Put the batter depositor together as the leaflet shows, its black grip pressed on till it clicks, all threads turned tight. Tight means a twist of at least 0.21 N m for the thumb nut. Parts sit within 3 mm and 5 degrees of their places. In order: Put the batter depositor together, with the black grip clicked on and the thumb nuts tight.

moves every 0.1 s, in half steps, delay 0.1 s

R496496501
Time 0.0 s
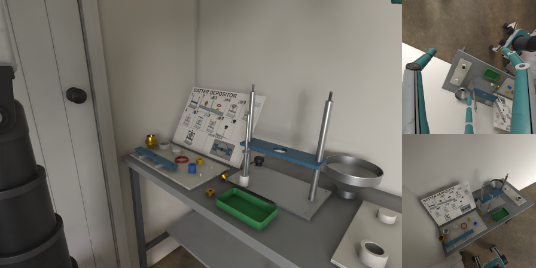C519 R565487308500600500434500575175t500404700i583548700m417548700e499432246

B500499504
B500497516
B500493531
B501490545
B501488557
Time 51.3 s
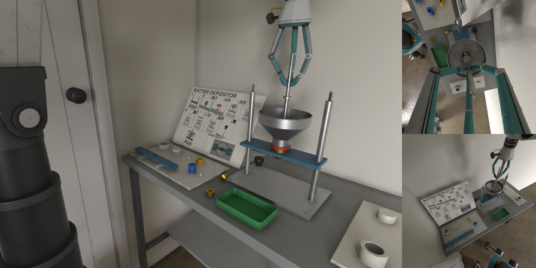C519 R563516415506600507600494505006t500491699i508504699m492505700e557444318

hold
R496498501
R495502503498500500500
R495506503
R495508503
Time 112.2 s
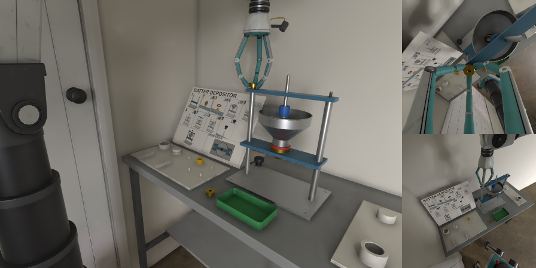C519 R542520436500600500439500421024t500482699i517508699m485510699e556435346

R496496497500644500500
R496496499500644500500
R496496499500644500500e500498500
R496496499500644500500
R494496499500644500500e498492498
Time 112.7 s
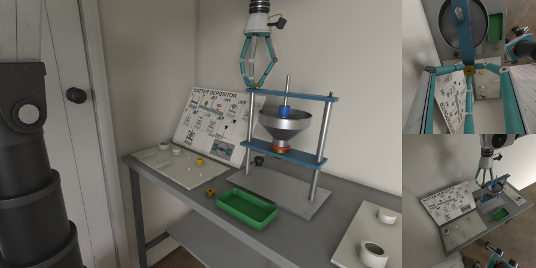C519 R542520436500600500400500508024t500482699i516509699m484509699e556434346

R494496499500644500500
R494496499500644500500
R496496499500644500500
R496496499502644500500e501498496
R496496499502644500500
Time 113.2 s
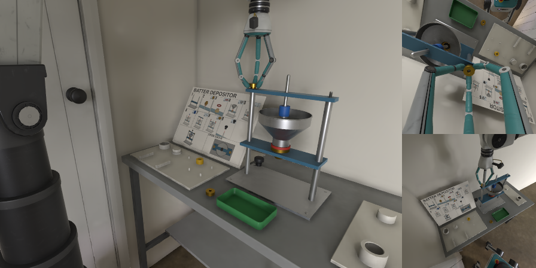C519 R542520436500600500453500589024t500482699i516509699m484509699e556434346

R496496499502644500500
R496496499500644500500e500496498
R496496499500644500500
R496496499500644500500
R496496499500644500500e500498498
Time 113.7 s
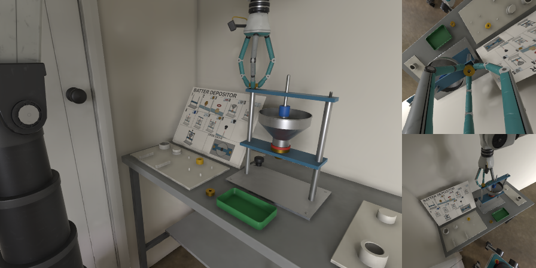C519 R542521436500600500550500587024t500482698i516509699m484509699e556433346

R496496499502644500500t500515496i480490492m518487493
R496496499502644500500t500512497i483491494m514489495e499492496
R496496499502644500500
R496496499500644500500m515489494
R496496499500644502500
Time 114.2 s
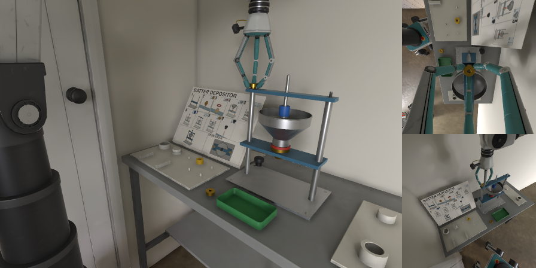C519 R542520436500600501600500505024t500482699i516510699m483509699e555432346

R496496497500644500500e500498498
R496496497500622500500
R496496497500578500500
hold
Rt500514495i480490492m517488493
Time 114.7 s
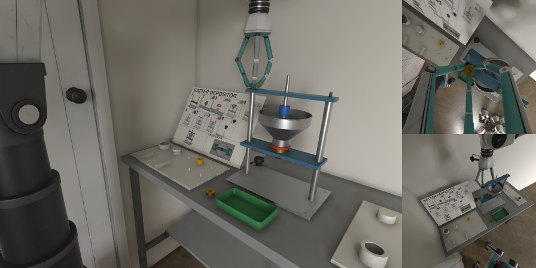C519 R542521436500600500572500431024t500482699i516509699m484509699e555431347

Rt500515495
Rm518487493
Rt500511497i484492494m513490495
Rt500504499i495497498m505497498
R496496497500492500500t500499500i501500500m499500500
R496496499500456498500t500499500i501501500m499501500
R496496499500412498500t500498500i501501500m498501500e501502496
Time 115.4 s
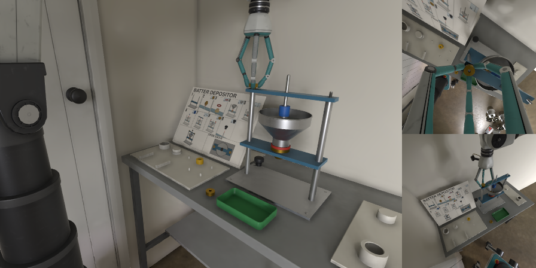C519 R542520436500600500572500431027t500481699i518510700m483510699e555432347

R496496499500380500500t500498500i501501500m498501500
R498496500500364500500t500496500i503501500m497502500
R498498500500358500500i503502500e501504496
R498498498500356500500t500497500m498501500
R496498497500356500500
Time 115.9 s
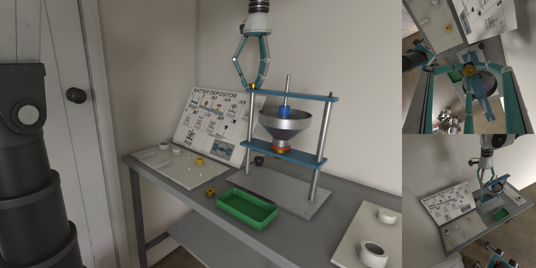C519 R542520436500600500600500507036t500476699i521512700m479512699e555432346

R496496499500356500500e503508496
R498498500500356500500
R498498500500354498500m499500500e500500498
R496498497500354498500
R496496497500354498500
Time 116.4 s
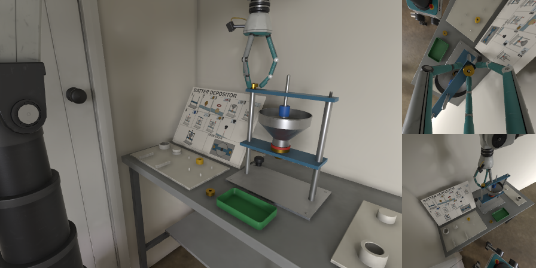C519 R542521436500600500547500588037t500475699i522513700m478512699e556433346

R496496497500356500500
R496498499500356500500e500502500
R496498499500356500500
R496498499500356498500
R496496499500356498500
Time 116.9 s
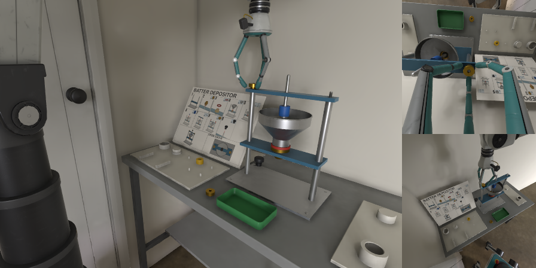C519 R542520436500600501450499587038t500475699i522513700m478512699e556434346

R498498498500354498500e502506500
R498498498498354498500
R498496500500354498500
R496498499500356498500e500502498
R496498499500364500500
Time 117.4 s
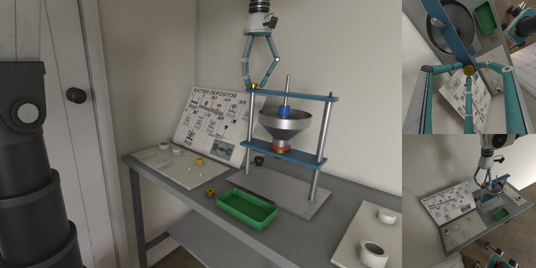C519 R542520436500600500400500504038t500475699i522513700m478512699e556435346

R496496499500400500500
hold
hold
hold
hold
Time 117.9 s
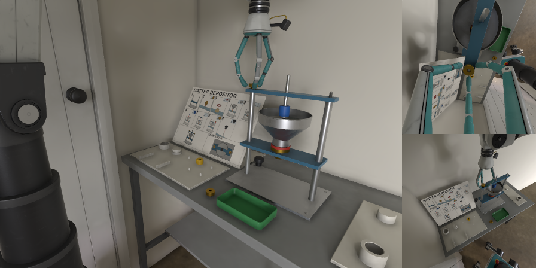C519 R542520436500600500412500452038t500475699i522513700m478512699e556435346

hold
R498498498t500504500i495497500m504498500
hold
R498498498500502500500t500504500m504498500
R498496500500510500500t500504500i496498500m504498500
R498496500500540500500t500504500m504498500
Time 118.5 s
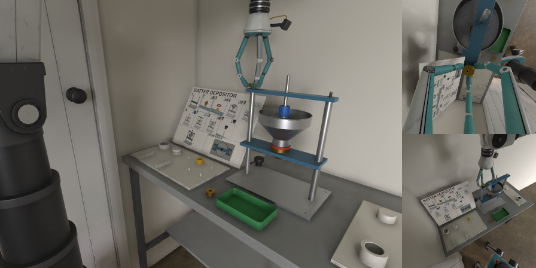C519 R542520436500600500412500452029t500479699i517510700m482510699e556435346

R498496500500576500500t500503499i494496498m505497499
R496498497500604500500t500512496i482490493m516490494e500500498
R496498497500620500500t500520492i472484487m525484488
R498496500500624500500t500521492i472485487m526484488e498492498
R498496500500626500500t500520493
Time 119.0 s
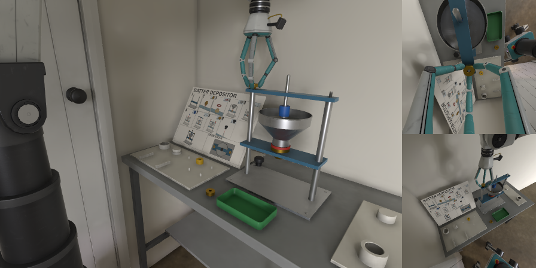C519 R542521436500600500400500509024t500482698i516509699m484510699e556434346

R496496499500628500500t500521492i470484486m528483487
R496496499500628500500i469483486m528482487
R496496499500628500500t500521492e500496500
R498496500500628500500
R498496500500628500500m528482486
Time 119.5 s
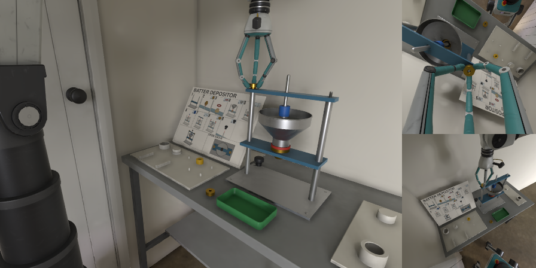C519 R542521436500600500444500583023t500482698i515509699m484510699e556434346

R498496500500626500500
R498496500500612500500e500498498
R498496498500594500500
R498496498500582500500
R496496497500576500500
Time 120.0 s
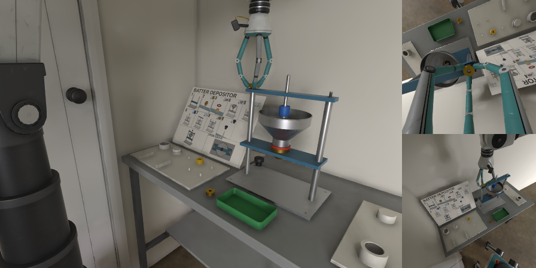C519 R542521436500600500519500598023t500482698i516509699m485509698e556433346

R498496498500574500500
R496496497500572500500e500498500
R498496498500562500500
R496496497500552500500
R498496498500544500500i468484486m528482487
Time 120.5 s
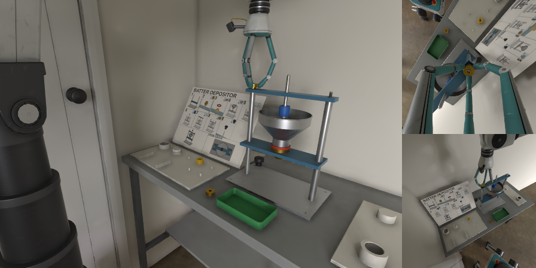C519 R542521436500600500563500578023t500482698i516509699m485509698e556433346

R496496497500542500500
R498496498500540500500
R498496498500540500500
R498496498500540500500e498494500
R496496497500540500500
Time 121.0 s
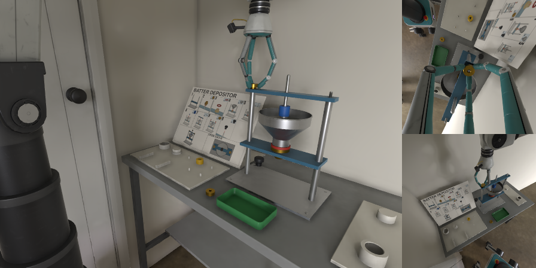C519 R542521436500600500583500556023t500482698i516509699m485509699e556433346

R496496497500540500500
R496496497500540500500
R498496498500540500500
R498496498500540500500
R498496498500540500500
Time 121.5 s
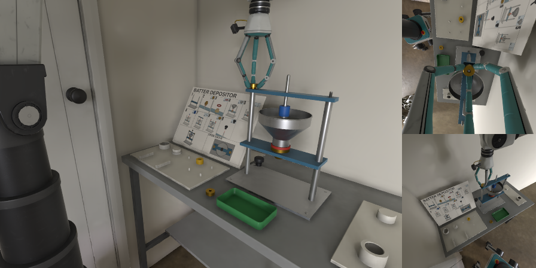C519 R542521436500600500595500531023t500482698i515509699m485509699e556432346

R496496497500540500500
R496496497500540500500
R496496497500540500500
R496496497500540500500
R496496497500540500500
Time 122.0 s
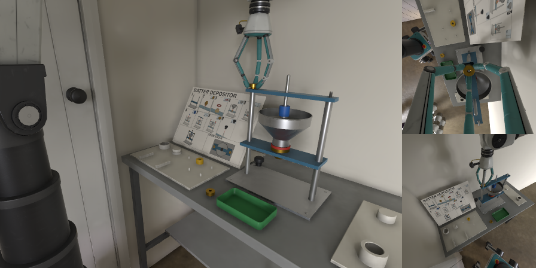C519 R542521436500600501600500503023t500482698i516509699m485509699e556433346

R496496497500540500500e500496502
R496496497500540500500
R496496499500540500500
R496496497500540500500
R498496498500540500500
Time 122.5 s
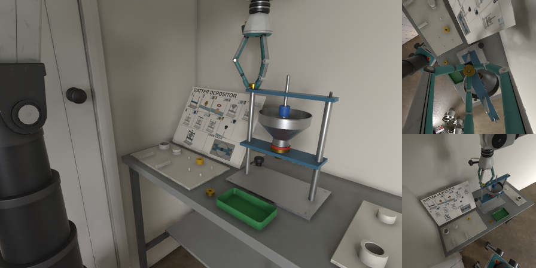C519 R542521436500600500597500476023t500482698i516509699m485509699e556432346

R498496498500540500500
R496496499500540500500t500521493i467485485m527481487
R496496499500538500500
R496496499500528500500
hold
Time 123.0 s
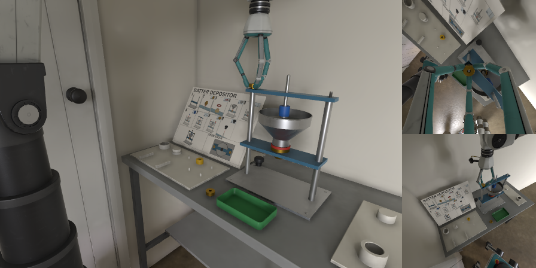C519 R542521436500600500587500450023t500482698i516509699m485509699e556432346

hold
hold
hold
Rt500516495i475489490m521485491
R496496497500492500500t500505498i491496497m507495497
R496496497500456500500t500499500i501500500m499500500e500498500
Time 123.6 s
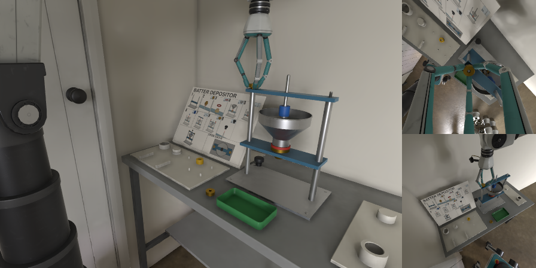C519 R542521436500600500585500448024t500481698i516509699m484510699e556432346

R496496497500414498500t500499500i501501500m499501500
R496496499500382498500t500499500i501501500m499501500
R498496500500366498500t500498500i502500500m499502500e500502498
R498498500500362500500t500497500i503500500m498502500
R498498498500360500500
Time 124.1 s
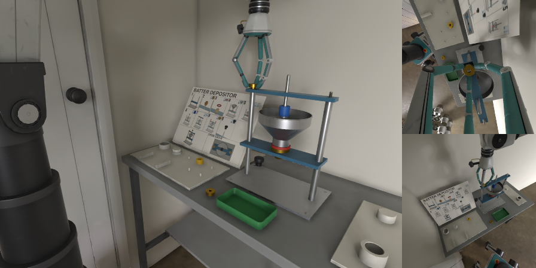C519 R542521436500600501598500519031t500478698i519510699m482511699e556432346

R496496497500358500500i503502500m498501500e500502498
R496496497500358500500t500499501m498501501
R496496499500358498500t500498501
R496498499500358498500m498500500
R498498500500358498500m499500500e500504498
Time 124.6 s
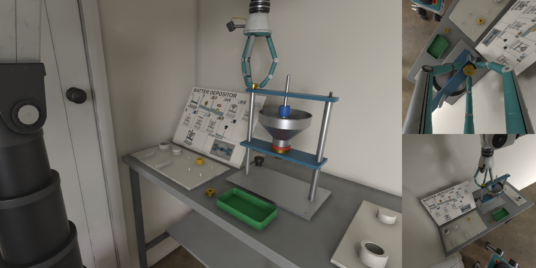C519 R542520436500600501538499592037t500475699i522512700m479513700e556433346

R498498498498358500500
R496496499498358500500
R496498499498358498500
R496498499500358498500e500502498
R496498497500360500500
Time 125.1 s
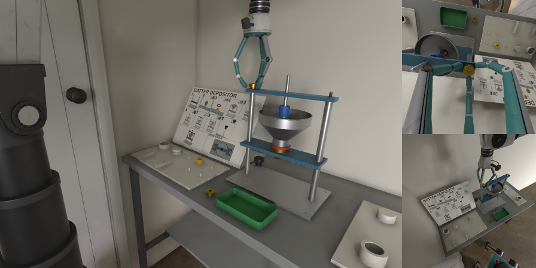C519 R542521436500600500444500583038t500475699i522512700m478513700e556434346

R496496497500360500500
R496496499500358500500
R498498500500358498500e502506498
R498498500500366498500
R498498500500402498500
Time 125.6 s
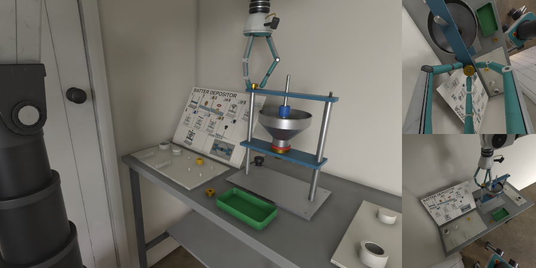C519 R542520436500600500400500500038t500475699i522512700m478513700e556434346

R496498497500444500500
hold
hold
hold
hold
